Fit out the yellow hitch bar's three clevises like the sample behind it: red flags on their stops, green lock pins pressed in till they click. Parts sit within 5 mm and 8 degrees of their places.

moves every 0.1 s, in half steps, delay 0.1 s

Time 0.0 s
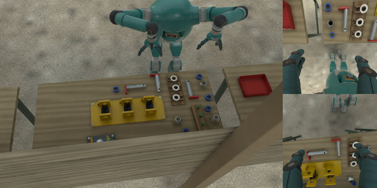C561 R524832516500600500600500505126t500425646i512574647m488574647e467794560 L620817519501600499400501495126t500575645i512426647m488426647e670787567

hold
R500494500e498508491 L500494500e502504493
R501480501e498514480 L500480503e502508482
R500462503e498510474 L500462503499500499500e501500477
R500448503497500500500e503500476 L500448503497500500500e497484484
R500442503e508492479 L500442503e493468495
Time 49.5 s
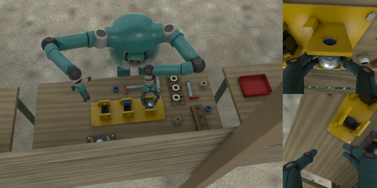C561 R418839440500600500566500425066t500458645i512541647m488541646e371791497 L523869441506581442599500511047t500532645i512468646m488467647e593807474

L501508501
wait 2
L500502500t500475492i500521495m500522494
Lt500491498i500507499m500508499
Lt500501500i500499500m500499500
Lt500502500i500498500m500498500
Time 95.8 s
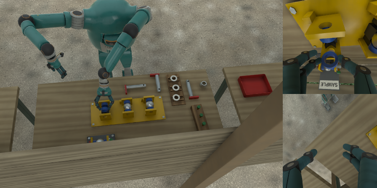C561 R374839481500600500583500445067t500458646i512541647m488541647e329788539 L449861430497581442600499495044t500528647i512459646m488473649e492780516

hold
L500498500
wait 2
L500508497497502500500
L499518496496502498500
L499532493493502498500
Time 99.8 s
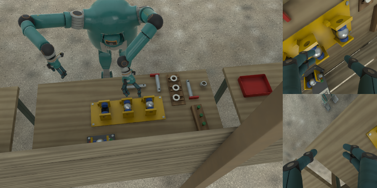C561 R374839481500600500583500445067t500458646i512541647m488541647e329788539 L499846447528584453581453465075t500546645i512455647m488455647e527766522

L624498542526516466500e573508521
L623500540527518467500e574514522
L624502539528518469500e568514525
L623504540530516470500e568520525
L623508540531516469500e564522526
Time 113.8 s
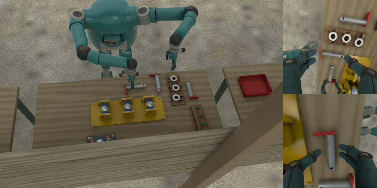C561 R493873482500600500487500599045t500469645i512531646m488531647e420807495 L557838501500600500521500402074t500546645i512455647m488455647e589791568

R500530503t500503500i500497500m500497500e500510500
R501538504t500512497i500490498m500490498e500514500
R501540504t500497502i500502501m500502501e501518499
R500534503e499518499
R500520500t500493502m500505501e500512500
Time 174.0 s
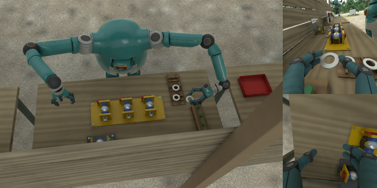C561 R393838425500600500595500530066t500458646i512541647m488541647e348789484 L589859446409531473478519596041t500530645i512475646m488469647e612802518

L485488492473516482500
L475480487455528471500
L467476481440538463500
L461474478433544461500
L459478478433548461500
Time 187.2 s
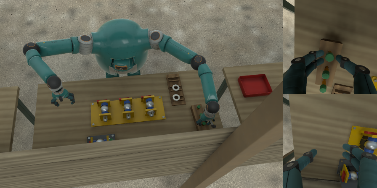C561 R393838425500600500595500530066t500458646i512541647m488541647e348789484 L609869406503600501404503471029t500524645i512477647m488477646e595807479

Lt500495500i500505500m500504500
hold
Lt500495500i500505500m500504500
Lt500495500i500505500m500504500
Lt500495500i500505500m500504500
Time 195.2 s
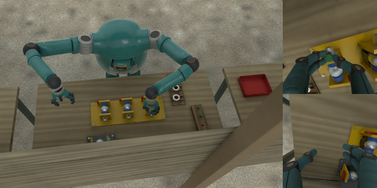C561 R393838425500600500595500530066t500458646i512541647m488541647e348789484 L524862423506600499403506523013t500515645i512485647m488484646e581797469

Lt500506500i500494500m500494500
Lt500508500i500494500m500493500
Lm500496500
Lm500498500
hold
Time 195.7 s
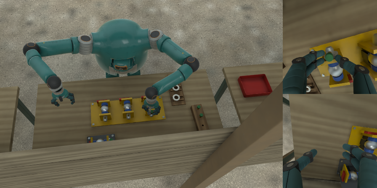C561 R393838425500600500595500530066t500458646i512541647m488541647e348789484 L524862423506600499403507523029t500524645i512478646m488477646e581797469

L500502500
hold
L500502500
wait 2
L499478501t500510500i500491500m500490500e498484504
L499456501t500521500i500483500m500483501e498474507
L500444500t500519500i500484500e497468508
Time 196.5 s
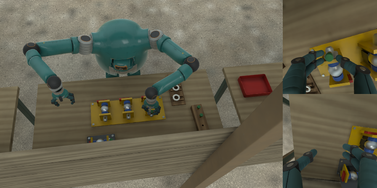C561 R393838425500600500595500530066t500458646i512541647m488541647e348789484 L524861423506600499403506523033t500526645i512476647m488476646e581796469

L500454500t500510500m500490500e496478504
L500468500t500501500e497486503
hold
hold
L500500500
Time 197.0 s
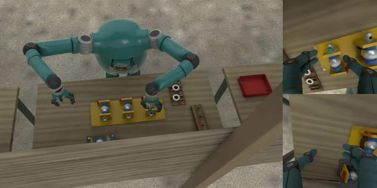C561 R393838425500600500595500530066t500458646i512541647m488541647e348789484 L524850423506600499403507523064t500542645i512460647m488460647e580791470

hold
B500496500
B500489500
B500480500
B500474500
B500470500
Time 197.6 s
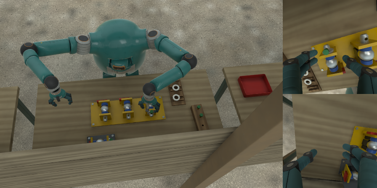C561 R388838425500600500595500530066t500458646i512541647m488541647e344789484 L519850423506600499403506523064t500542645i512460647m488460646e576791470

B500468500
B500468501
B500471501
B500476500
B500483500
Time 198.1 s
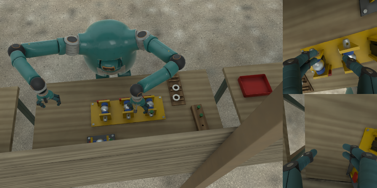C561 R371838423500600500595500530066t500458646i512541647m488541647e328789482 L502850421507600499403507522064t500542645i512460647m488460646e560791468

B500491500
hold
hold
hold
hold
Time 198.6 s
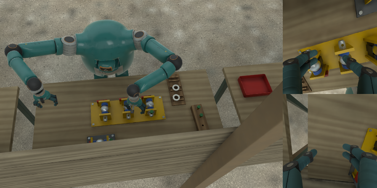C561 R368838422500600500595500530066t500458646i512541647m488541647e323789481 L499850420506600499403507522064t500542645i512460647m488460646e555791467

hold
hold
hold
L510496508498484504500
L519492515497466508500
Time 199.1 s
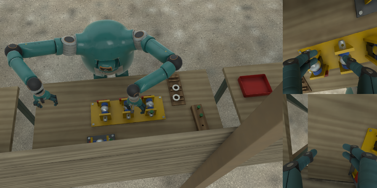C561 R368838422500600500595500530066t500458646i512541647m488541647e323789481 L499850421506600499403506521064t500542645i512460647m488460646e555791467

L534488526496442514500
L544486533495422518500
L552486539498408521500
L554488542500404524500e565494584
L554492542504406526500e559494592
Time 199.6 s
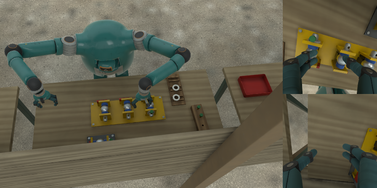C561 R368838422500600500595500530066t500458646i512541647m488541647e323789481 L510847429492600494410491458064t500542645i512460647m488460646e568791480

L553494541507410526500e552500590
L552500539513412526500e542504586
L552494539514412528500
L552500539517414528500
L552500539520416528500
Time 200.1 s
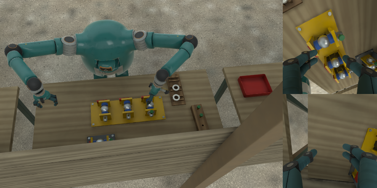C561 R368838422500600500595500530066t500458646i512541647m488541647e323789481 L524846439474596489475482405064t500542645i512460647m488460646e581790505

L552502539524418530500
L553502541527416530500
L552504539528418531500
L552506539532420533500
L555508540536418534500
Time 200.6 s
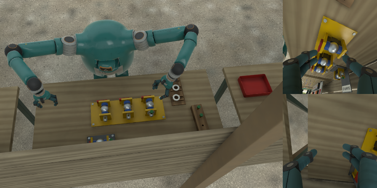C561 R368838422500600500595500530066t500458646i512541647m488541647e323789481 L537847450458589484551509414064t500542645i512460647m488460646e586792528

L556508541541418536500
L554510542542420538500e493506563
L553512541543426536500
L550514538545430535500
L552516539549432536500
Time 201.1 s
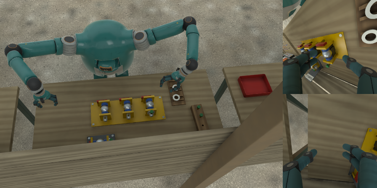C561 R368838422500600500595500530066t500458646i512541647m488541647e323788481 L551849461442579479581554479064t500542645i512460647m488460646e584793546

L550516538550434538500
L550518538553436538500
L548522538555438540500e495498510
L548524538557440540500e500502503
L546528536557444540500
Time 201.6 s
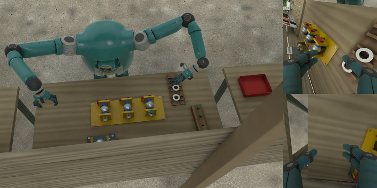C561 R368838422500600500595500530066t500458646i512541647m488541647e323789481 L564854471429566476547570553064t500542645i512460647m488460646e582791552

L545530535562446541500
L545540535566448543500
L544544533569448543500
L535546527560458537500
L526544520548468529500
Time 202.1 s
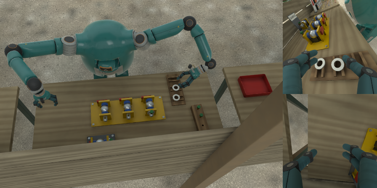C561 R368838422500600500595500530066t500458646i512541647m488541647e323789481 L576863480418551473487530595064t500542645i512460647m488460646e584791546

L512534511527482518500
L504524504512492508500
L501512501
hold
hold
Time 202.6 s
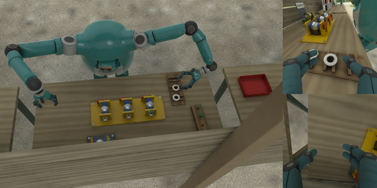C561 R368838422500600500595500530066t500458646i512541647m488541647e323789481 L578870482416546472474510596064t500542645i512460647m488460646e586795538

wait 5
L501500499
hold
hold
hold
L494506497497504500500t500498500i500501500m500501500
L488516495496508498500t500494500i500504500m500504500
L482528492494514497500t500499500i500501500m500501500
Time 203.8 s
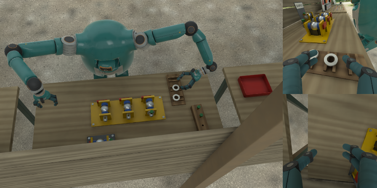C561 R368838422500600500595500530066t500458646i512541647m488541647e323789481 L578871481416546473476512596063t500541645i512460647m488460646e586795538

L478536490492518497500t500495500i500504500m500504500
L478538490493516498500t500500501i500501500m500501500
L481534493496510498500t500499500
L489522497t500501500
L494512500
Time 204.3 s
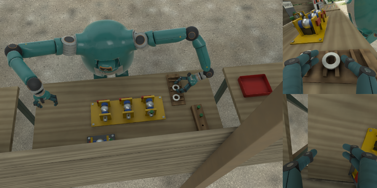C561 R368838422500600500595500530066t500458646i512541647m488541647e323789481 L572879480414547481488517598057t500537646i512463647m488463647e588799531

L497506500
hold
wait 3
Lt500495500i500505500m500505500
L500500500499502499500
Lt500495500i500505500m500505500
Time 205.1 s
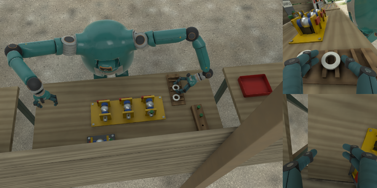C561 R368838422500600500595500530066t500458646i512541647m488541647e323789481 L572880479414547481488517598056t500537646i512464647m488464647e588799530

Lt500495500i500505500m500505500
Lt500499500i500501500m500501500
Lt500495499i500503499m500503499
Lt500494498i500503499m500504499
Li500504499m500505499
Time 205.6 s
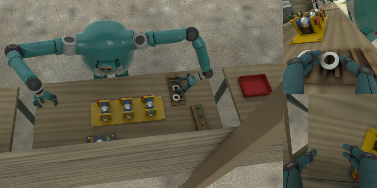C561 R368838422500600500595500530066t500458646i512541647m488541647e323789481 L572881480414547481489518598045t500531645i512470646m488468646e588799530

Lt500495499m500506499
hold
Lm500507499
L500496500i500501500
L500488500
L500474500
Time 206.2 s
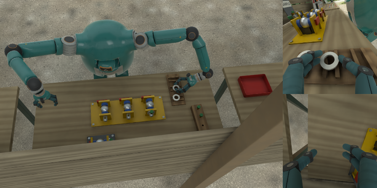C561 R368838422500600500595500530066t500458646i512541647m488541647e323789481 L572880480414547481489518598042t500530645i512474646m488468646e588799530

L500460500
L500460500
L500470500
L500484500
hold
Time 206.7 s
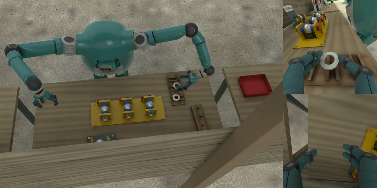C561 R368838422500600500595500530066t500458646i512541647m488541647e323789481 L572872480414548481489518598042t500530645i512474646m488468646e587796535

hold
hold
L493490493489508497500
L484478485474520492500
L472462474454536485500
L462452467442548480500e496496520
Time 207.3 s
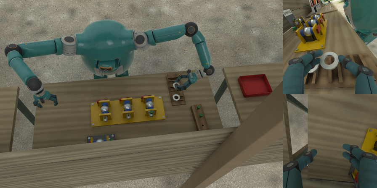C561 R368838422500600500595500530066t500458646i512541647m488541647e323789481 L571869478414548483496527596041t500530645i512474646m488468646e586795537

L457450461434554481500
L453456457433556482500
L450462454434558484500
L447466451436558485500
L443472449434560487500
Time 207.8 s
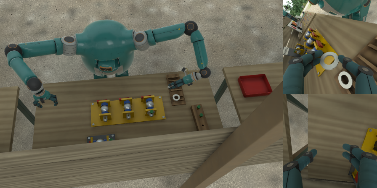C561 R368838422500600500595500530066t500458646i512541647m488541647e323789481 L559857468417556494543571556041t500530645i512474646m488468646e586794537

L443476449434562490500
L442478447437562493500
L442482447438564494500
L442486447438564494500
L442488447439566498500
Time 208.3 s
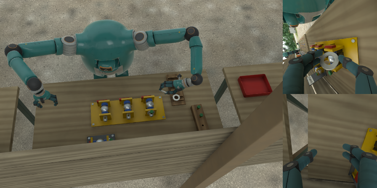C561 R368838422500600500595500530066t500458646i512541647m488541647e323789481 L544851455422563505561576477041t500530645i512474646m488468646e586795524

L442490447441568500500
L442492447442568501500e484502426
L443494449445566501500e480502424
L444498450447564504500e477506424
L444500450449566506500e471508423
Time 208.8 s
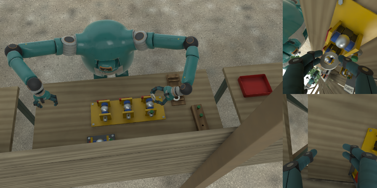C561 R368838422500600500595500530066t500458646i512541647m488541647e323789481 L528849441429569516525545414041t500530645i512474646m488468646e583796505

L442502447447570507500
L439506447447572510500
L439508447450574513500
L442510447451574514500
L442514447452574516500
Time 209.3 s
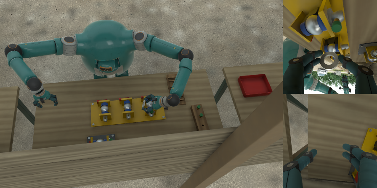C561 R368838422500600500595500530066t500458646i512541647m488541647e323789481 L513850427437573526461500408041t500530645i512474646m488468646e573800483

L443518449454574517500e434524424
L443522449455576519500e427526428
L443526449456578523500e419530431
L446534455459574523500
L454540461465566521500
